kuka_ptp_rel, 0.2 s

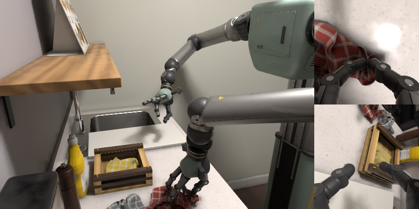R joints 53 68 -82 111 -21 7 86, 523 -153 1074, 35 74 -57, 65 24 72, 35, tips 0 -27 145, 23 101 130, 0 26 147, -23 103 129. L joints 60 40 -81 88 -71 -17 130, 519 190 947, 3 -13 -99, -100 4 -3, 0, tips 0 11 145, 23 -78 145, 0 -6 146, -23 -80 145. Torso joints 938. Base. Camera 774 753 1465, -23 -91 -33, -97 25 -1

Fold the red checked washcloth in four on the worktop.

R: GRIP(35.6)
L: PTP_REL {A1 0.49, A2 0.41, A3 0.49, A4 1.63, A5 -1.23, A6 0.01, A7 1.41}
